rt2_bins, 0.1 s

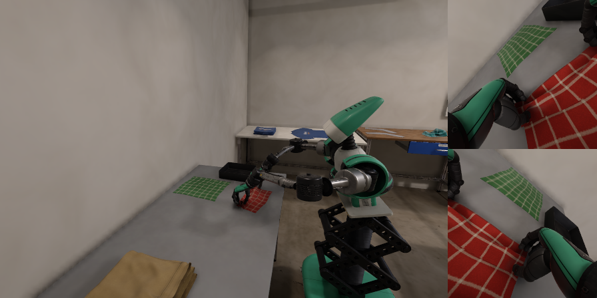R 569 -108 29, -1 1 -100, 98 -20 -2, 37, tips 15 21 124, 21 71 125, 4 74 125, -12 67 122, -28 70 109. L 624 101 26, 0 1 -100, -95 30 0, 24, tips 15 -29 124, 20 -69 125, 4 -68 125, -12 -64 121, -27 -66 110. Base. Camera 447 1224 681, 23 -93 -29, -97 -24 -1

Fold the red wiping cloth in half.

0 130 127 130 128 132 130 125 128 126 128 128 129 128 128 130 128 128 128 128 128 130 128 129 127 130 128 132 130 184 128 131 129 128 128 128 128 126 129 128 123 128 128 124 128 128 128 128
